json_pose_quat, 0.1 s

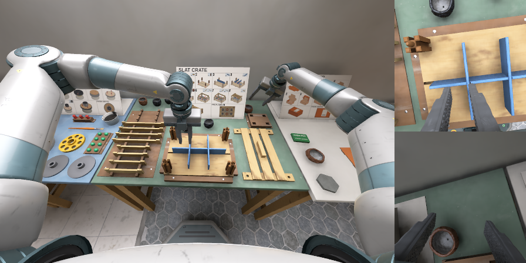R 847 -393 74, 40 12 -91, -35 -89 -27, 84. L 483 51 125, 3 1 -100, -1 -100 -1, 30. Base. Head 0 49. Camera 134 -2 586, 66 0 -75, 0 -100 0
{"right": {"position": [0.847, -0.393, 0.074], "rotation": [0.103, -0.955, 0.205, -0.186], "gripper": 0.084}, "left": {"position": [0.483, 0.051, 0.125], "rotation": [0.004, -1.000, 0.004, -0.016], "gripper": 0.030}, "base": [0.000, 0.000, 0.000], "head": [0.000, 0.850]}

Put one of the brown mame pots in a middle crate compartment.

{"right": {"position": [0.842, -0.388, 0.074], "rotation": [0.123, -0.929, 0.305, -0.169], "gripper": 0.069}, "left": {"position": [0.533, 0.090, 0.151], "rotation": [0.013, -0.999, -0.030, -0.042], "gripper": 0.070}, "base": [0.000, 0.000, -0.001]}
